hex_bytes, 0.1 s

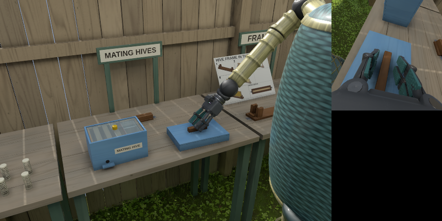R 140 627 1113, -67 69 -25, -34 0 94, 48. Base. Camera 1553, -1 44 90, 100 2 0

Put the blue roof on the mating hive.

7FE7F8802800800800E44800800800
